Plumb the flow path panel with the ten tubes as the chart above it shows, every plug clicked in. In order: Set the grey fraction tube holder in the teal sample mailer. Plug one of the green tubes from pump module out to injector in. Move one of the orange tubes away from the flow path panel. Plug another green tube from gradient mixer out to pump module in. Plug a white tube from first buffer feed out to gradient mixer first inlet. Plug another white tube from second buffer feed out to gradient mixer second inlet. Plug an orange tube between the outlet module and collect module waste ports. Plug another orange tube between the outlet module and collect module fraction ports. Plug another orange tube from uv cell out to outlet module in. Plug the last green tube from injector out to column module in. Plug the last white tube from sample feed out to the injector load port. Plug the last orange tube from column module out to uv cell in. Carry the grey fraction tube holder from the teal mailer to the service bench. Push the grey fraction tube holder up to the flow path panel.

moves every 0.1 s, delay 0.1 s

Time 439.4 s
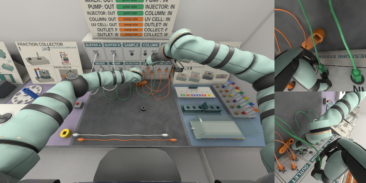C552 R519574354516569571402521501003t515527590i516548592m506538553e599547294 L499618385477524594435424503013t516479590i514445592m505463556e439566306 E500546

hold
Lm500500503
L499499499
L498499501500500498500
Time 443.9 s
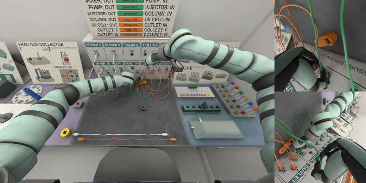C552 R519574355516569571402521501003t515527590i516548592m506538553e599547296 L499618384487531594410457502002t515473590i517454589m505462553e427574304 E500546

L496499509t500492497i500506499
L496500510
L496500511
L496500511t500489496i501508498
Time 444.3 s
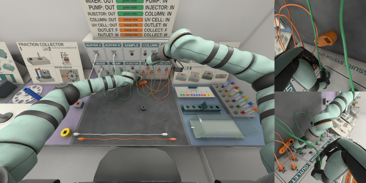C552 R519573355516569571402521501003t515527590i516548592m506538553e599547296 L499618384487531594410457501003t515474590i516454589m505462553e427574305 E500546

L496500512t500488495i501509498
L496500513500500500500t501487494i502509497
L497501511
L496501511i500509498
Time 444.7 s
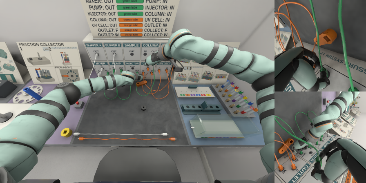C552 R519574355516569571402521501003t515527590i516548592m506538553e599547296 L499618386487531594410457502003t516474590i516455588m505462553e428574305 E500546

hold
Lt501485493i502511497
hold
hold
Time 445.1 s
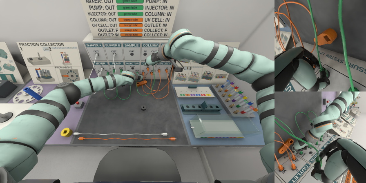C551 R519573355516569571402521501003t515527590i516548592m506538553e599547296 L499618386487531594410457502003t516474590i516454588m505462553e428574305 E500546

hold
hold
hold
hold
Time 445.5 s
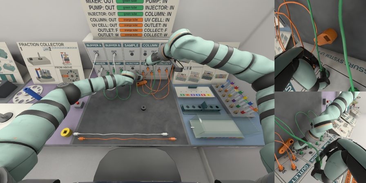C551 R519573355516569571402521501003t515527590i516548592m506538553e599547296 L499618386487531594410457502003t516474590i516454588m505462553e428574305 E500546

R498500503 L497500507t500488495i501509498
R496500503 L498499504t500495498i500504499
R492500504 L498499501t500501500i499500500
R488500504 L499499498i498499500
R486500505 L499497494t500503500i500498500
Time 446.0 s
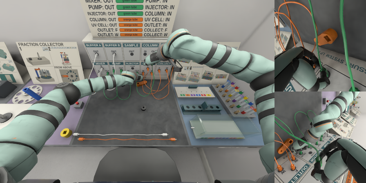C552 R517574356516569571402521501003t515527590i516548592m506538553e597547297 L499618384487531594410457501003t516474590i516454588m505462553e427574304 E500546

R486500508 L500495488t500503500i500497500
R489502514 L502489480t499505500i499492501m500501503
R493504520500500500500 L502484473500500500500t499503500i498491502m500501506
R497505524 L499479469497498500500i498493503m500501506
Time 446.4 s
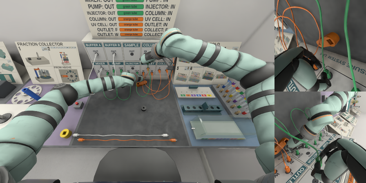C552 R512576363516569570402521501003t515527590i516548592m506538553e591549300 L500614376487531594410457502011t515479590i515447589m505463556e423574302 E500546

R499506525 L494476469493496500500i499496502m500500505
R500506525 L488480473489494500500i500498501m500500504
R500505524 L484484478486493500500
R499504521 L483485480485493500500i500499500
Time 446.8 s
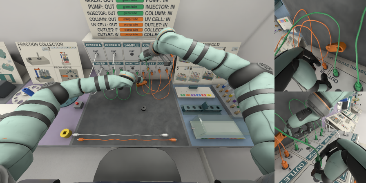C552 R512579373516570570402521501003t515527590i516548592m506538553e585551302 L496607365481542589410457501013t515479590i514443591m505464561e416568302 E500546

R499502517 L483486480485493500500
R500500514 L484487483487493500500e491479501
R500500510 L487489486489494500500
R501499507 L491492490492496500500
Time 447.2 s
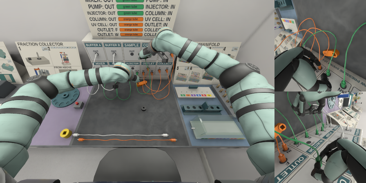C552 R512580381516569570402521501003t515527590i516548592m506538553e580552304 L489602357473559576410457500014t515479590i514443591m505464562e412560302 E500546

R501499504 L495495493495498500500
R500498501 L497497496
hold
hold
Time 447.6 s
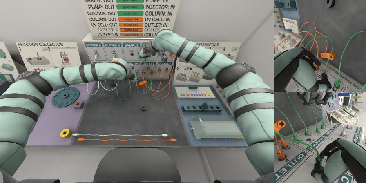C552 R512581383516569570402521501003t515527590i516548592m506538553e579553304 L487601355471564571410457501014t515479590i514443591m505464562e410559302 E500546

hold
hold
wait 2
L501498499
hold
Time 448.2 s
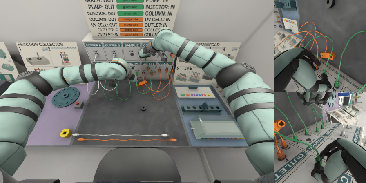C552 R512581383516569570402521501003t515527590i516548592m506538553e580553304 L487601355471564571410457501014t515479590i514443591m505464562e411559302 E500546

hold
L500499499
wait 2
R500498499
R501497500
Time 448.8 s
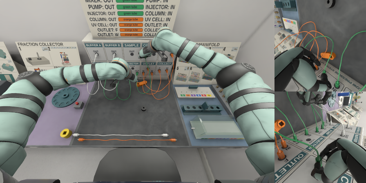C552 R512580383516569570402521501003t515527590i516548592m506538553e579553304 L487601355471564571410457501014t515479590i514443591m505464562e411559302 E500546

hold
R500498499
R500498500
R500498502
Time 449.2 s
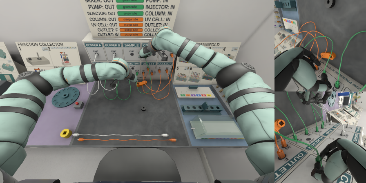C552 R512580383516569570402521501003t515527590i516548592m506538553e579552304 L487601355471564571410457501014t515479590i514443591m505464562e411559302 E500546

R500498502
R500499502
R500499502
R500499502503499500500
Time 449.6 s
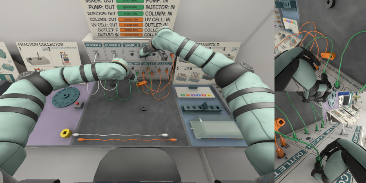C552 R512580385516569571402521501003t515527590i516548592m506538553e578552305 L487601355471563571410457501014t515479590i514443591m505464562e411559303 E500546

R500499501507498500500
R501499501511498500500
R501500501515497500500
R501499501517496500500
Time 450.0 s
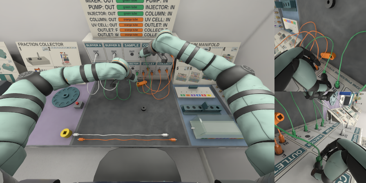C552 R512580385513555583402521501003t515527590i516549592m506538553e582556303 L487601355471564571410457501014t515479590i514443591m505464562e411559303 E500546

R501500500517496500500
R501500500516497500500
R500499500514497500500
R500498500510498500500
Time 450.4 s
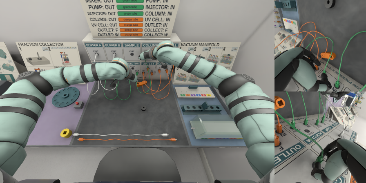C552 R512580386509537592402521501003t515527590i516549592m506538553e586563300 L487601355471564571410457501014t515479590i514443591m505464562e411559303 E500546

hold
hold
hold
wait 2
R501498500500498500500t503522486i504480485
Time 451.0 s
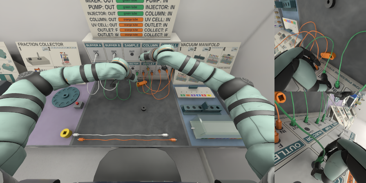C552 R512579385508534594402521501003t515527590i516549592m506538553e587564300 L487601355471564571410457501014t515479590i514443591m505464562e411559302 E500546

R502498501500497500500t503525483i505477482
R502498502500498500500t503526482i505476481
R501499503
R501499505i506476480
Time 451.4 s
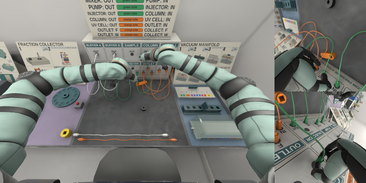C552 R512579386505534594402521498003t516528590i516549592m506538553e587563300 L487601355471564571410457501014t515479590i514443591m505464562e411559303 E500546

R501499506500500499500
R501500506500500492500
R501500506500500485500
R501500506500500482500
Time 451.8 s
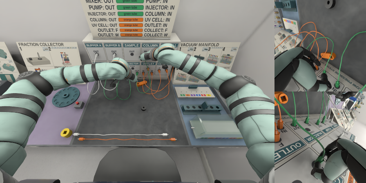C552 R512580387508534594404529498003t516528590i515549592m506538553e585560302 L487601356471563571410457501014t515479590i514443591m505464562e411559303 E500546

R501500506500500481500
R502500506500501481500
R502500506500501483500
R502500506500500489500
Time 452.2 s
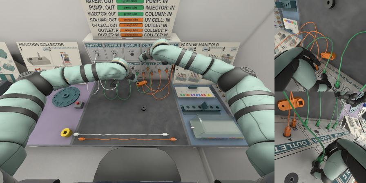C552 R512580387517530594416554498003t517528590i515549592m506538553e580554305 L487601356471564571410457501014t515479590i514443591m505464562e411559303 E500546

hold
hold
hold
hold
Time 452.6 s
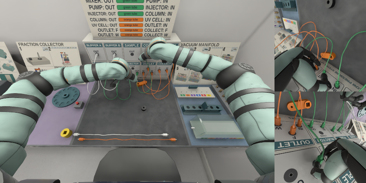C552 R512580387518529594419559497003t517528590i515549592m506538553e580553305 L487601356471564571410457501014t515479590i514443591m505464562e411559303 E500546

hold
R500499500
hold
hold
hold
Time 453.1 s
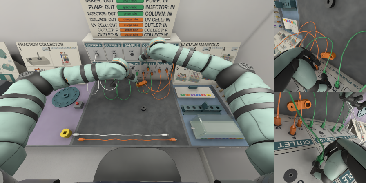C552 R512580387519529594419559498003t517528591i515549592m506538553e579553304 L487601355471564571410457501014t515479590i514443591m505464562e411559303 E500546

R500498499
hold
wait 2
L500498499
R500498499
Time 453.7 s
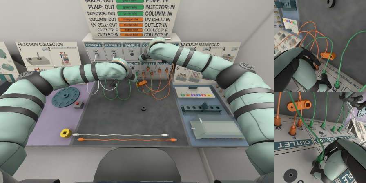C552 R512580386519529594419559498003t517528591i515549592m506538553e580553304 L487601355471564571410457501014t515479590i514443591m505464562e411559302 E500546

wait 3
Rt500518488i504482488
Rt500505498i501495498
Rt500499500i500501500
Rt500498500
Rt500498500i500502500
R500499499t500497500i500503500
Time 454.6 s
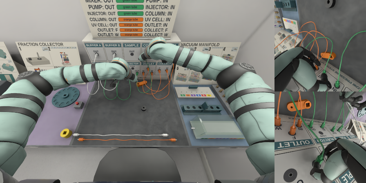C552 R512580386519529594419559498005t517526591i515550592m506538553e580553304 L487601355471564571410457501014t515479590i514443591m505464562e411559302 E500546

Rt499494500i499507500m500499502
Rt498496500i499505500m500500505
Rt498499500i499503499m500500505
Ri500500499m499500505
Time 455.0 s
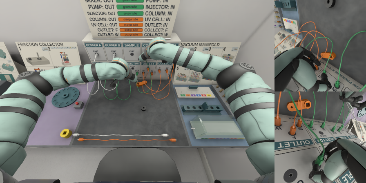C552 R512580386519529594419559498012t515522591i514556592m506537558e580553304 L487601355471564571410457501014t515479590i514443591m505464562e411559302 E500546

Rm499500504
Rm500499504
Rt500501500m500500502
R501499501500500501500m500500501
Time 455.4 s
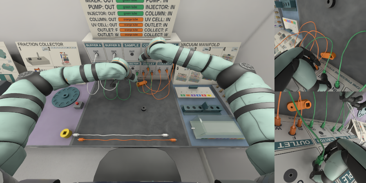C552 R512580386519529594419559498011t515523591i514556592m505536562e580553304 L487601355471564571410457501014t515479590i514443591m505464562e411559302 E500546

R502499502500500503500
R502499499500501506500
R501498495500501508500
R500498492500501511500
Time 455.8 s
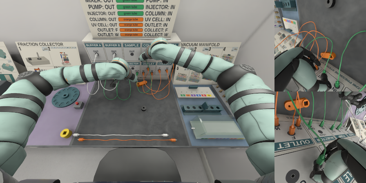C552 R512580386517531594415552498010t515523591i514556592m505537562e582554303 L487601355471564571410457501014t515479590i514443591m505464562e411559302 E500546

R500498491501501514500
R501499490501501515500
R500499490501500514500
R500499492501500512500
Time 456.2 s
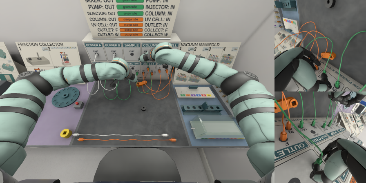C552 R512580383511533594406533500010t515523591i514556592m505537562e587560300 L487601355471564571410457501014t515479590i514443591m505464562e411559302 E500546

R500499493500501510500
R500498495500501507500
R500498497501500504500
hold
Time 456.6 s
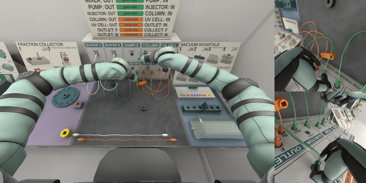C552 R512580381508533594402522501010t515523591i514556592m505537562e590564298 L487601355471564571410457501014t515479590i514443591m505464562e411559302 E500546

R500499498500500501500
hold
hold
R499498499t500503500i501496500
Rt500504500i501495500
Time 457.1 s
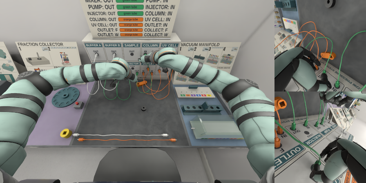C552 R512580381508534594402521501010t515523591i514556592m505537562e590565298 L487601355471564571410457501014t515479590i514443591m505464562e411559302 E500546

R499498499t500504500
Ri500496500
R500498499t500502500
R500498500
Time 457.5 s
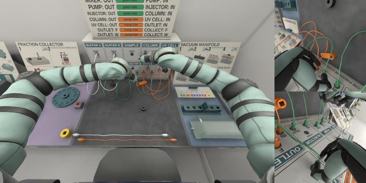C552 R512580381508534594402521501003t515528591i515550592m505537562e589565298 L487601355471564571410457501014t515479590i514443591m505464562e411559302 E500546

R500498501t500498500
R500498502t500502498i501496498
Rt500501500i500499500
R500498500t500503499i500498499
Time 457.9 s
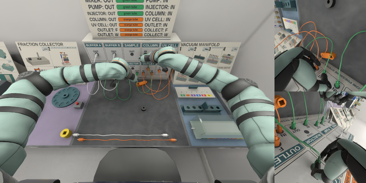C552 R512580382508534594402521501002t515528590i516548591m505537562e589564299 L487601355471564571410457501014t515479590i514443591m505464562e411559302 E500546

R500498500t499502500i499502501
R500498501
R500499502
R500499503t500502500
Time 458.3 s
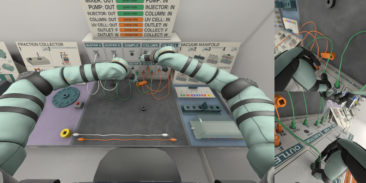C552 R512579382508534594402521501001t514529591i515549591m505537562e589564299 L487601355471564571410457501014t515479590i514443591m505464562e411559303 E500546

R500499504
R501499505i499501502
hold
R502500504
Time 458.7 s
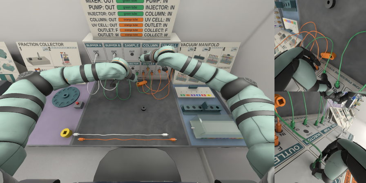C552 R512579383508534594402521501001t514529591i515549590m505537562e588564300 L487601356471563571410457501014t515479590i514443591m505464562e411559303 E500546

Rt501504498i500498500m500500499
Rt501507496i501495498m500500497
Rt501509496i501494498
Rt501510495i501492497m500500497
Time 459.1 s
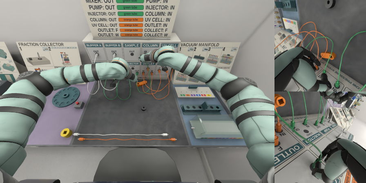C552 R512579383508534594402521501001t515529590i516549590m505537560e588564300 L487601356471564571410457501014t515479590i514443591m505464562e411559303 E500546

Rt502512494i502491496m500500497
R503500504i502490496
Rt501512494m500500497
R503500504
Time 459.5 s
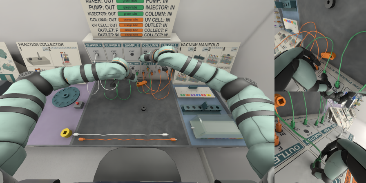C552 R512580383508534594402521500001t515530590i517549590m505537557e589564300 L487601356471564571410457501014t515479590i514443591m505464562e411559303 E500546

R503500506
Ri500491497m500500498
R503500508
hold
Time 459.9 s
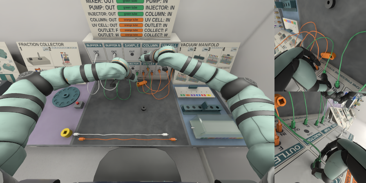C552 R512580384508534594402521500001t515530590i516549589m505537554e588564300 L487601356471563571410457501014t515479590i514443591m505464562e411559304 E500546

R503500509m500501499
R502501510
R502501511t501513493i501491497
R502501511t502514492i502489496
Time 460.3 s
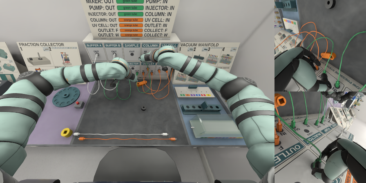C552 R512580385508533594402521500002t515529590i516549589m505538553e588564301 L487601356471563571410457501014t515479590i514443591m505464562e411559304 E500546

R503501509i502490497
R503501510t502515492i502489496
R503502511t501516492i501488496
Rt501517491
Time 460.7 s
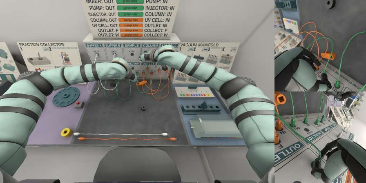C551 R512579386507533594402521500002t516529590i517548588m505538553e588563302 L487601357471563572410457501014t515479590i514443591m505464562e411559305 E500546

Rt501517490i501487495
hold
hold
hold
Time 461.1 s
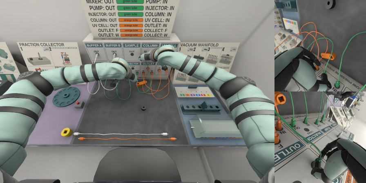C551 R512579386508533594402521500002t515529590i516548588m505538553e587563302 L487601356471563572410457501014t515479590i514443591m505464562e411559304 E500546

R502501507t501514493i502490497 L499501502499498500500
R501500503t500505498i500496499 L497501500500497500500
R500499501t500499500i499500500 L494501498501495499500
R500499498t499499500i498501500 L490501494501492498500
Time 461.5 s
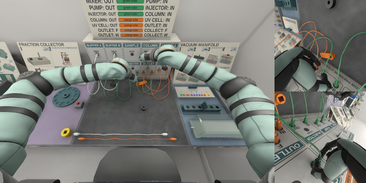C552 R512579385508534594402521501002t515528590i516548588m505538553e588563300 L485602355468563570409458496014t515479590i514443591m505464562e410559303 E500546

R500496493t500498500i499503500 L487500490500490498500
R499494486t500497500i500503500 L485500488500488499500
R498486476500500500500t499494501i499506501m500499503 L484501488499487499500
R499481468498501500500i499506503m500500505 L484501488499486498500
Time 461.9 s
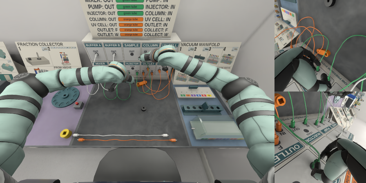C552 R512578380508534594402521501006t515526590i516551588m505538553e590563298 L480603351459564565410460483014t515479590i514443591m505464562e407559300 E500546

R502486468495507501500t499496500i499505503m500500505 L484501488498486499500
R506496471493512503500i499503502m500500505 L484502489498487499500
R508504476491515503500m500499504 L484502490498487499500
R508507481490516502500m500499503 L485502491497488500500
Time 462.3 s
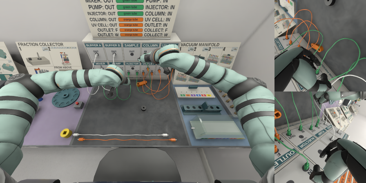C552 R514575366521543588403519514013t514521590i514557591m505537560e593563297 L471604346447567552415461464014t515479590i514443591m505464562e404559299 E500546

R508508483489515502500i500501500m500500502 L485502491497488500500
R509508484489515501500 L486502490498488499500
R509508484489515501500 L486502490499488500500
R508508484489515501500 L485502491499489500500
